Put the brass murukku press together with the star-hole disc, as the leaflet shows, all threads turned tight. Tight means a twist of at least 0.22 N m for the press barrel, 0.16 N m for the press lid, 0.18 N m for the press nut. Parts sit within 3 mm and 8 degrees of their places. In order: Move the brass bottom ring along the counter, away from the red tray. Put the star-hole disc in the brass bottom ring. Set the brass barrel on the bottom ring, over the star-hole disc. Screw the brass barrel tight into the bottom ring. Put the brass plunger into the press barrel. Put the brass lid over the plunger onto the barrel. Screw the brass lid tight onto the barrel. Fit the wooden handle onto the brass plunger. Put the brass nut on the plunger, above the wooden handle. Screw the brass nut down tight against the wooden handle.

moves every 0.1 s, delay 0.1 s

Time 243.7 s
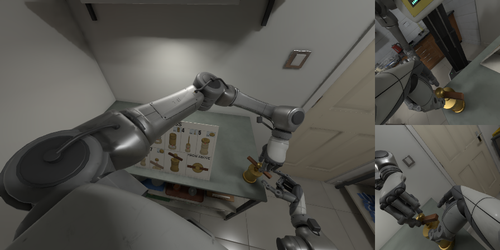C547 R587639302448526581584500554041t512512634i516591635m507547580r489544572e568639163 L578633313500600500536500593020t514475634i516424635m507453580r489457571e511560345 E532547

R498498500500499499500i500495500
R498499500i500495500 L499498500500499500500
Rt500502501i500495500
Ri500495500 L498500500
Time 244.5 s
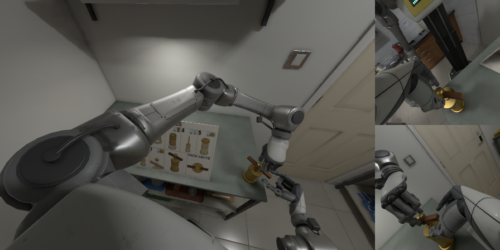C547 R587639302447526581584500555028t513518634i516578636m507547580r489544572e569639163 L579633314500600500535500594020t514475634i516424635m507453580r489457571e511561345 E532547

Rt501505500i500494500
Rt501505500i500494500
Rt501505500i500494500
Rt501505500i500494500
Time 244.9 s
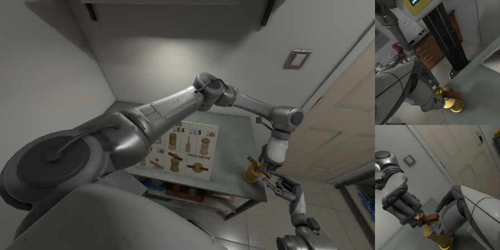C547 R587639302447526581584500555019t514524634i517571636m507547580r489544572e569639163 L578634313500600500535500594020t514475634i516424635m507453580r489457571e511561345 E532547

Rt501505500i501494500
Rt501505500i501494500
Rt501505500i501494500
Rt501505500i500494500
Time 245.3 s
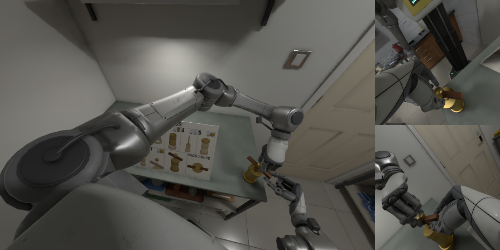C547 R587639302447526581584500555009t515530634i517564636m507547580r489544572e569639163 L578634313500600500535500594020t514475634i516424635m507453580r489457571e511561345 E532547

Rt501505500i500498500
Rt500504499i500494498r500500499
Rt501510497i502487495m500500497r500500497
Rt501516494i503481492r500500497
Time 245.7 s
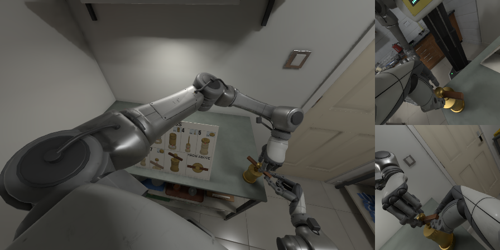C547 R587639302447526581584500555005t516533635i517561636m507547580r489544571e569639164 L578634313500600500535500594020t514475634i516424635m507453580r489457571e511561345 E532547

Rt501517494m500500497r500500497
Rt501517495m500500497r500500497
Rt501517495m500500497r500500497
Rt501517495m500500497r500500497
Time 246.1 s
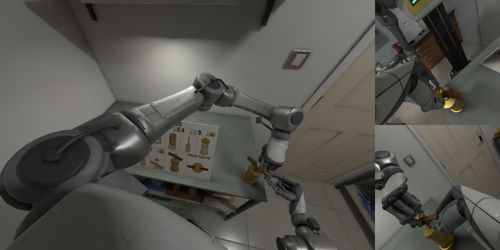C547 R587639302447526581584500555004t516533634i517559636m507548575r489544567e569639163 L578634313500600500535500594020t514475634i516424635m507453580r489457571e511561345 E532547

Rt501517495m500500497r500501497 Lt501496500i500503500
Rt501517495m500500497r500501497 L499500499t501495500i500505500
Rt501517495m500500497r500501497 Lt501495500i500505500
Rt501517495m500500497 Lt501496500i500505500
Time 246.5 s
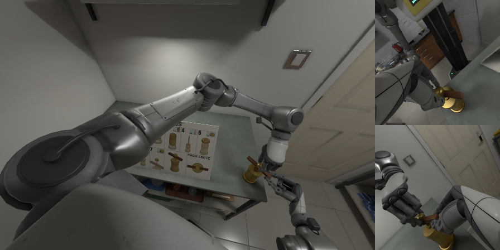C547 R587639302447526581584500555005t516533634i517559636m507548571r489545562e569639163 L579634313500600500535500594013t515470634i516428635m507453580r489457571e511561344 E532547

Rt501517495m500500497r500501498 Lt501496500i500505500
Rt501517495m500501498 Lt500501500i500501500
Rt501517495m500501498r500501499 Lt501486496i502515496m500500499r500500499
Rt501517495 Lt503472489i505528488m500500497r500500497
Rt501517495 Lt504462482i507538481m500500496r500500497
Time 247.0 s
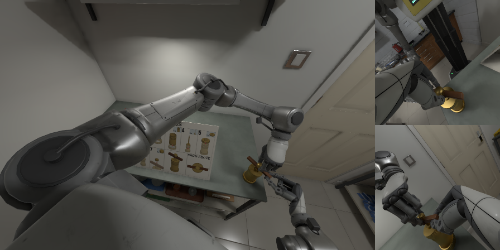C547 R587639302447526581584500555005t516533634i517559636m507549568r489546560e569639164 L579634313500600500535500594009t516467634i517430636m507453579r489457570e511561344 E532547

Rt501517495 Lt504463483r500500497
Rt501517495 L499499499500501499500t503470488i503530487m500500497r500500497
Rt501517495 Lt503471488i504526488m500500497r500500497
Rt501517495 L500498498499504500500t503468486i504529486m500500497r500500497
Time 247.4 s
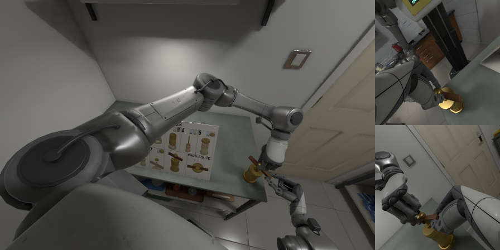C547 R587639302447526581584500555005t516533634i517559635m507549567r489546560e569639163 L578634314500600500536500593005t516465633i518435634m507453576r489456567e511561344 E532547

Rt501517495 L500498498499507500500t504464483i506532484m500500497r500499497
Rt500517495 L500499498500511500500t504464483m500500497r500499497
Rt501517495 L500499497500515499500t504464483m500500497
Rt500517495 L500499497500518499500t504465483m500500497r500499498
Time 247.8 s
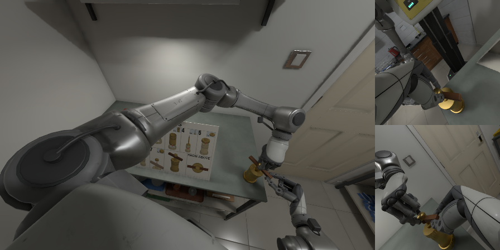C547 R588639302447526581584500555005t516533634i517559635m507549567r489546560e569639163 L578634314500600500544501590004t516465633i517435634m507453572r489456563e513561343 E532547

Rt501517495i503484494 L500499497500519500500t504465483m500499498
Rt501518495 L500499497500519500500t504465484r500499499
Rt501518495 L499499497500519500500t504465483m500498499r500499499
Rt501518495 L499499496500519500500t504465483m500499499
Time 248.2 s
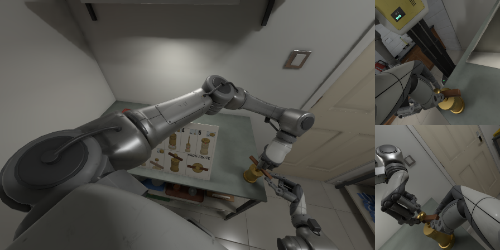C547 R587639301447526581584500555006t515532634i518559635m507549567r489546560e569639163 L578634314500600499565500576004t516464633i517436634m507452569r489455561e518560338 E532547

Rt501518494 L500499496500519500500t504469485i506529484
Rt501518494 L500499496500519500500t503470485
Rt501517495 L500499496500519499500t503470485
Rt501518495 L500499496500518499500t503471485
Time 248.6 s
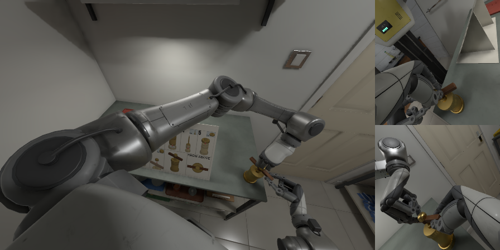C547 R588639301447526581584500555005t516532634i518559635m507549567r489546560e569639163 L578634314500600499583501556000t518457631i518441633m507451568r489454560e523559334 E532547

Rt501518495 L500500497500515500500t503471485
Rt501518494i502486494 L499500496500510500500t503471485
Rt501519494 Lt503471485
Rt501520494i502488495 L499500496t503472485
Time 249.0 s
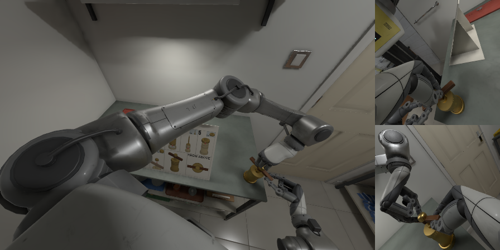C547 R587639301447526581584500555006t515530634i518557635m507549567r489546560e569639163 L578634314499600499592501538000t518456631i518441633m507451567r489454560e526557331 E532547

Rt501520495 Lt503472485
Rt501520494 Lt503472485
Rt501520494 L499500497t503472485
Rt501520494 L498499498t503472485
Rt501520495i502489496 L498498499t503472485
Rt501520495 L498498500t503472485
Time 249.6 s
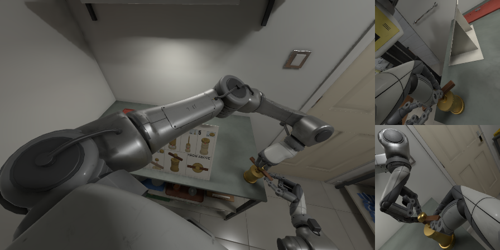C547 R587639302447526581584500555007t515530634i518557635m507549567r489546560e569639163 L578634314500600499593501538000t518456631i518441633m507451567r489454560e526557331 E532547

Rt501520494 L497496501t503472485
R498499502t501520494i502488495 L497494503t503471485
R498499502t501520494 L497492504t503471485
R499499502t501520494 L497489505t503471484
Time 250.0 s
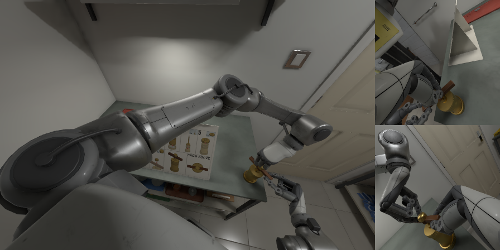C547 R587639302447526581584500555006t515531634i518558635m507549567r489546560e568639164 L578633315500600499593501537000t518456632i518441633m507451567r489454560e525557332 E532547

R498499502t501520494i502486494 L497489504t503473485i506529483
R498500502t501519494i503485494 L498490504t503473486
R499500502t501518494 L498491503t498508504i498492503m500501513r500503511e501493500
Rt501518494e504500502 L499494501t499505504i499496503
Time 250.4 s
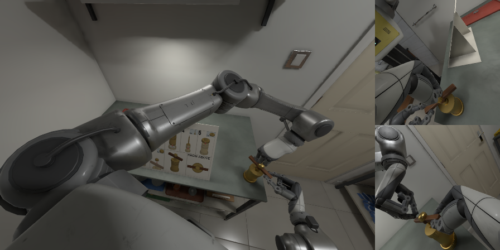C547 R587639303447526581584500555005t516533634i517560635m507549567r489546560e568640165 L577629317500600499593500537000t518452630i518443633m507451567r489454560e524554333 E532547

Rt501518494 Lt499502503i499498502
Rt501518495 L498499499t500498501i500503501
Rt501518495 Li501505500
Rt501518495 Li501505500
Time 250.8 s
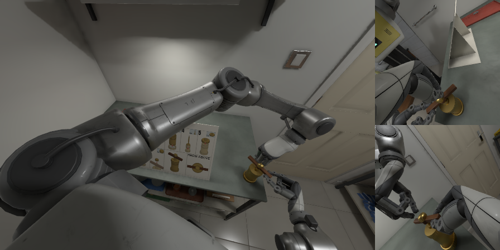C547 R587639304447526581584500555005t516533634i518560636m507549567r489546560e569640165 L577628318500600499593500537000t517456634i517440636m507453580r489457571e524552333 E532547

Rt501517494 Lt501489496i502511495m500500499
Rt501517494 L499499499500499500500t500493497i501507496
Rt501517494 L499498498500498500500t499505499i500494499
Rt501517495 L499498498500496500500t497517500i499484500m500500501
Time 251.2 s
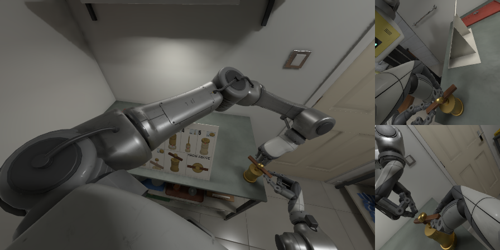C547 R587639304447526581584500555005t516533634i518560636m507549567r489546560e569640165 L577628318500600499593500537000t518454634i518443635m507452580r489457571e524552333 E532547

Rt501517495 L499498498500495500500t497519501i498483501
Rt501517495 L500499497500494500500
Rt501518495 L500499496500493499500
Rt501518495 L500499496500493499500
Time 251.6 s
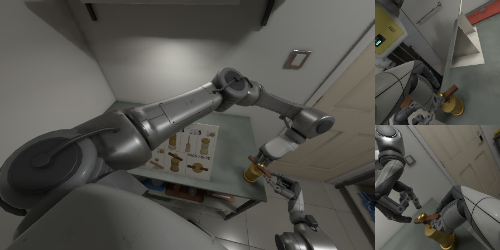C547 R587639304447526581584500555005t516533634i518560636m507549567r489546560e569640165 L578628316500600499589501545018t515473634i516425636m507452581r489457571e524553333 E532547

Rt502518494 L500499497500493500500
Rt502517494 L500499496500493500500
Rt502517494 L500499496500493500500
Rt502517495 L500500497500494500500
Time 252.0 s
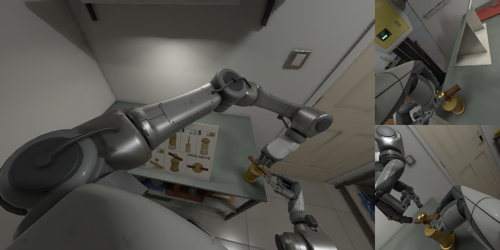C547 R587639304447526581584500555005t516533634i518560636m507549567r489546560e569640165 L579628315500600500585500553019t514474634i516425636m507452581r489457571e523553334 E532547

Rt502517495 L500500498500494500500
Rt502517495 L500500497500495500500
Rt502517495 L499500497500496499500
Rt502517495 L499502498500497499500
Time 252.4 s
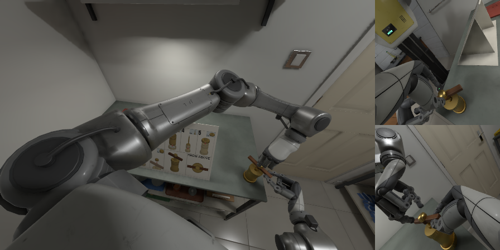C547 R587639304447526581584500555005t516533634i518560636m507549567r489546560e569640165 L579628314500600500580501560019t514474634i516425636m507452581r489457571e523555334 E532547

Rt502518495 L498503500
Rt502517495 L498505500
Rt502517494 L498506499
Rt502517494 L499507499
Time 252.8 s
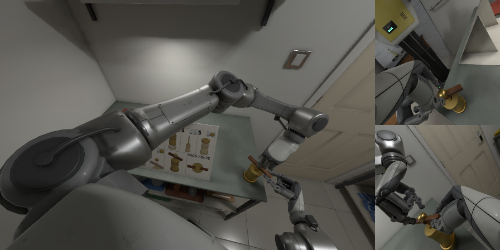C547 R587639304447526581584500555005t516533634i518560636m507549567r489546560e569640165 L579630314500600500578500562019t514474634i516425636m507452581r489457571e522556335 E532547

Rt502517494 L499507499
Rt502517495 L498506499
Rt502517495 L498504499
Rt502517495 L498502500
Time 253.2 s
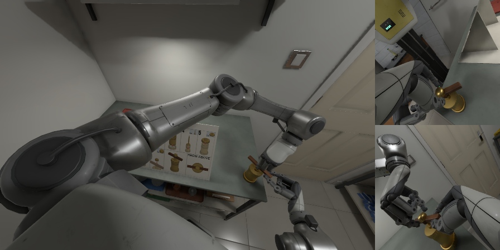C547 R587639304447526581584500555005t516533634i518560636m507549567r489546560e569640165 L579633314500600500578500562019t514474634i516425636m507452581r489457571e523558334 E532547

Rt502518495
Rt502518495
Rt502518494 L499499499
Rt502517494 Lt500497500i500502500
Rt502517494 Lt501494500i500505500
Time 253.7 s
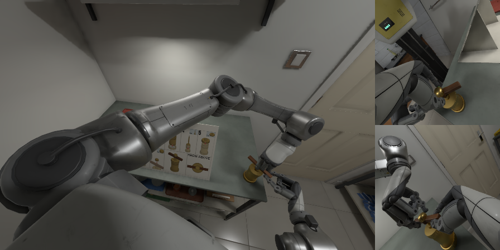C547 R587639304447526581584500555005t516533634i518560636m507549567r489546560e569640165 L579634314500600500578500562019t514474634i516425636m507452581r489457571e523558334 E532547

Lt501493500i500506500
Lt501494500i500506500
Lt501495500i501506500
Lt501490497i502511497m500501499
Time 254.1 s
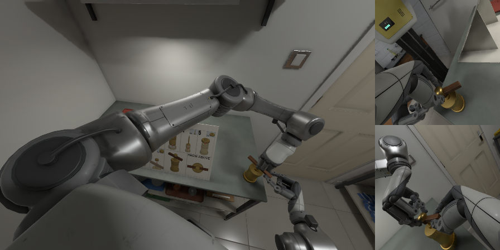C547 R587639304447526581584500555005t516533634i518560636m507549567r489546560e569640165 L580634314500600500578500562011t515468635i516430636m507452581r489457571e523558334 E532547

Lt502476491i504525490m500500496r500499497
Lt504463482i507537481m500500496r500500497
Lt505462481i508537480m500500496r500500497
Lt505461481i508538480m500500497r500500497
Lt505461482m500500497r500500497
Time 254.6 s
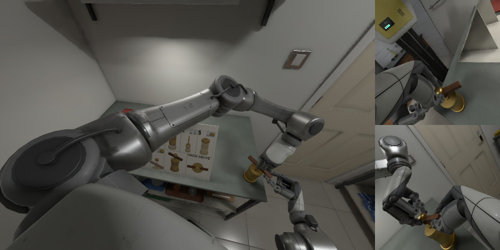C547 R587639304447526581584500555005t516533634i518560636m507549567r489546560e569640165 L580634314500600499578500562007t516466634i516432635m507453576r489456567e523558334 E532547

Lt505461482m500500497r500500497
Lt505461482m500500497r500499497
Lt505461481m500500497r500499497
Lt505461481m500500497r500499497
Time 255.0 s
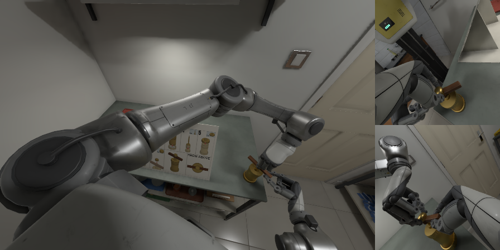C547 R587639304447526581584500555005t516533634i518560636m507549567r489546560e569640165 L580634314500600499578500562007t516466634i516433635m507452572r489456564e523558334 E532547

Lt505461481m500500497r500499498
Lt505461482r500499499
L498498499501501500500t505461482m499499498r500498499
L498498499501502500500t505461482
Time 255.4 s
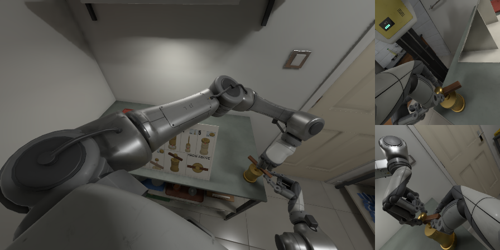C547 R587639304447526581584500555005t516533634i518560636m507549567r489546560e569640165 L580634314500600499578500562007t516466634i516432635m507452569r489455561e523558334 E532547

L498498499500504500500t505461481
L498498500500507500500t505461481
L498498500500507500500t505461482
L498498499500505500500t505461482
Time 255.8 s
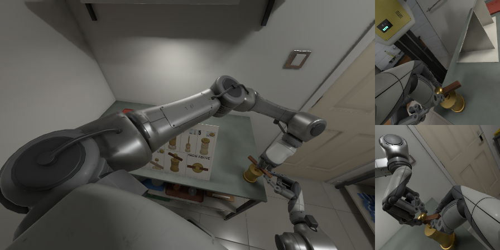C547 R587639304447526581584500555005t516533634i518560636m507549567r489546560e569640165 L579634314500600500582500557008t516466634i516432635m507451568r489453560e524558333 E532547

Lt505461481
Lt505461482
Lt505461481
Lt505461482
Lt505461482
L498498500500504499500t505461482
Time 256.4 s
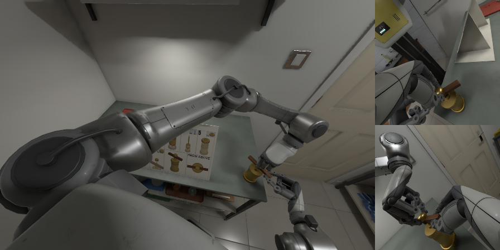C547 R587639304447526581584500555005t516533634i519560636m507549567r489546560e569640165 L579634314500600500584500554008t516466634i516433635m507451568r489453560e524558332 E532547

L498498500500508499500t505461482
L498498499501509500500t505461481
R499499500 L498498499501508500500t505461482
L498498500500505500500t505461482
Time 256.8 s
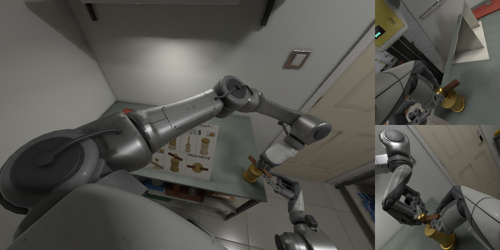C547 R587639304447526581584500555005t516533634i519560636m507549567r489546560e569640165 L579634314500600500589500545008t516466634i516433635m507451568r489453560e526557331 E532547

L498498500t505461482
Lt505461482
Lt505461482
Lt505461482
L498498499500506500500t505461482
L498498499500513500500t505461482
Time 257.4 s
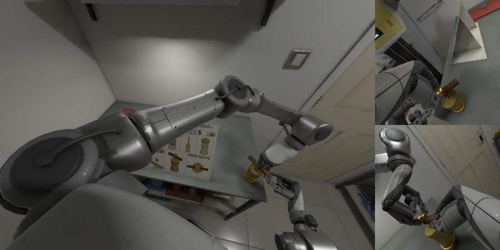C547 R587639304447526581584500555005t516533634i519560635m507549567r489546560e569640165 L580634314500600500590500543008t516466634i516433635m507451568r489453560e526557330 E532547

L498498499501515500500t505461482
L498498499501514500500t505461482
L498498499500509500500t505461482
Lt505461482
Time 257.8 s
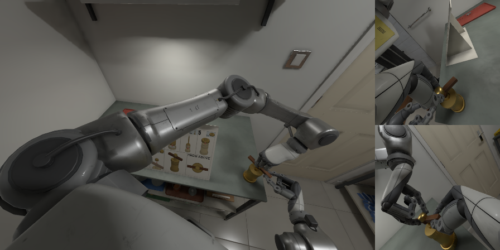C547 R587639304447526581584500555005t516533634i519559635m507549567r489546560e569640165 L579634314500600500596500526008t516466634i516433635m507451568r489453560e528555328 E532547

Lt505461482
Rt504519495i501486495 Lt505461482
Lt505461482
L498498500500505499500t505461482
L498498500500511499500t505461482
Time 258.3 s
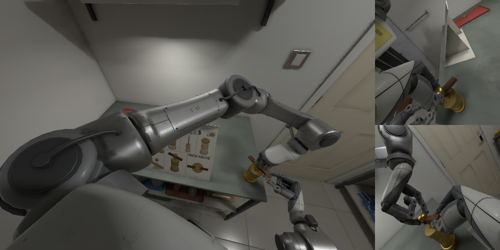C547 R587639304447526581584500555005t516532634i517559635m507549567r489546560e569640165 L580634314500600500597500524008t516466634i516433635m507451568r489453560e528555328 E532547

L498498500500513500500t505461481
L498498499500511500500t505461482
L498498499501507500500t505461482
Lt504461482
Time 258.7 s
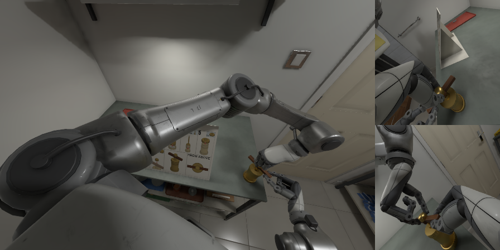C547 R587639304447526581584500555006t515532634i517559636m507549567r489546560e569640165 L580634314500600500600500509008t516466634i516433635m507451568r489453560e529553327 E532547

L498498499500502500500t504461481
Lt504461482
Lt504461482
Lt504461482
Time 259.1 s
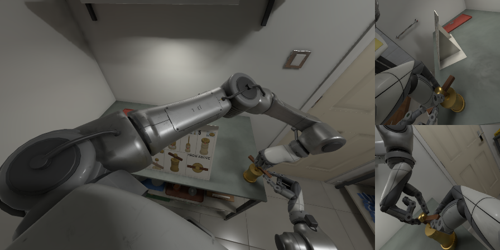C547 R587639304447526581584500555006t515532634i517559635m507549567r489546560e569640165 L580634314500600500600500506008t516466634i516433635m507451568r489453560e530553326 E532547

L498498499500506500500t504461482
L498498499500513500500t504461481
L498498499500515500500t504461481
L497498499500513500500t504461481
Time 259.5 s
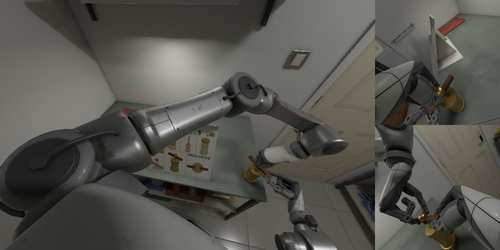C547 R587639304447526581584500555006t515532635i518559635m507549567r489546560e569640165 L580634314500600500600500495008t516466634i516432635m507451568r489453560e530552325 E532547

L497498499500509500500t504461481
Rt504520493i502488495 Lt504461481
Lt504461481
Lt504461481
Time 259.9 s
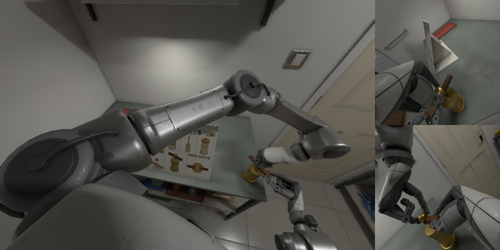C547 R587639304447526581584500555006t515531634i518558635m507549567r489546560e569640165 L580634314500600500599500486008t516466634i516432635m507451568r489453560e531550325 E532547

Lt504461482
Ri502490496 L498499500500504499500t504461482
L498499500500507499500t504461481
L498498499500508500500t504461481
L497498499500507500500t504461481
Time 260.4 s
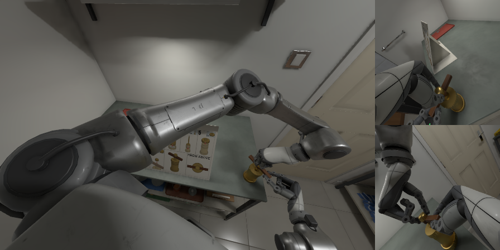C547 R587639304447526581584500555006t515531634i518558635m507549567r489546560e569640166 L580634314500600500598500482008t516466634i516432635m507451568r489453560e531550325 E532547

L497499499500505500500t504461481
Lt504461481
Lt504461482
Lt504461482
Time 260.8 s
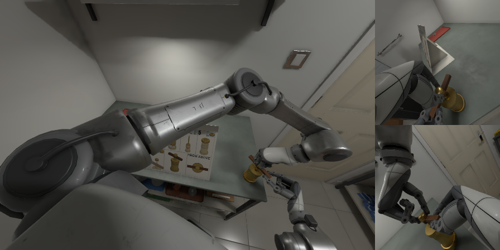C547 R587639304447526581584500555006t515531634i518558635m507549567r489546560e568640166 L580634314500600500597500476008t516466634i516433635m507451568r489453560e531549324 E532547

R499499500 L498499500500500500500t504461481
Lt504461481
Lt504461481
L498499499t504461482
Lt504461482
Rt503511497i501494498 Lt502479493i504521493
R500499499t500500501i500499500 L498498499500502499500t500500499i500501500
Rt500499500i500501500 Lt500501500i500499500
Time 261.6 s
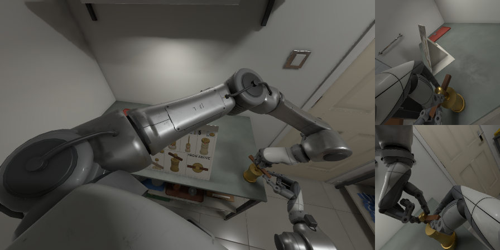C547 R586639304447526581584500555006t515531634i518558635m507549567r489546560e568640166 L580634314500600500597500477008t516466634i516432635m507451568r489453560e531549324 E532547

hold
R499500500t500500499i500501500 Lt500499500
Ri500502500 Lt500500499i500500499
R499499500t499497499i499505500m500500501r500500501 Lt500503499i500496499m500500501r500500501
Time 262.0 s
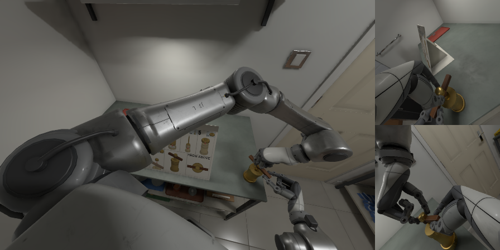C547 R587639304447526581584500555010t515528634i518559635m507549567r489546560e569640165 L580634314500600500597500475012t515469634i516430636m507451568r489453560e531548325 E532547

Rt499494499i499513500m500500502r500498505 Lt499508500i500491500m500500502r500502505
Rt499490499i499515500m500498507r500499506 Lt498511500i500489500m500502507r500501505
Rt498491500i499515500m500499505r500499506 Lt498510500i500489500m500500506r500501506
Rt499495500m500499507r500499506 Li500494500m500500507r500501505
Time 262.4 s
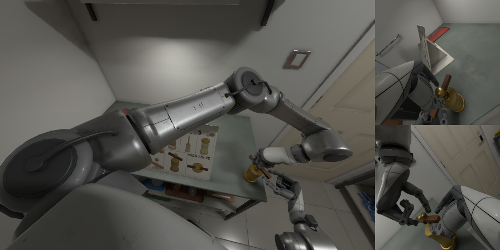C547 R587639304447526581584500555022t514522633i517571635m507548571r489545565e569640166 L580634314500600500597500475024t514477634i516422635m507452571r489454564e531548325 E532547

Rt500500501m500500506 Lt500502500i500498500m500500506r500502505
Ri500502500m500500505r500499503
Rt501503500m500500503 Lr500501502
Lm500500501
